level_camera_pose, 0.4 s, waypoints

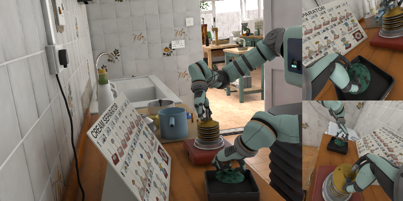R 175 360 1101, 25 96 -13, -53 2 -85, 19, tips 15 17 91, 14 59 92, 6 38 52. L 189 438 831, 14 93 34, 95 -3 -31, 18, tips 14 -18 91, 14 -59 92, 5 -38 53. Base. Camera 502, -2 23 97, 100 10 0
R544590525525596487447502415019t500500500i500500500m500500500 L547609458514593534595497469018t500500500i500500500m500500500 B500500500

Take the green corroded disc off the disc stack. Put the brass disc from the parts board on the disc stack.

R544591525525596487447502415020t500499500i500501500 L547609458514593534595497469003t501490496i502510495
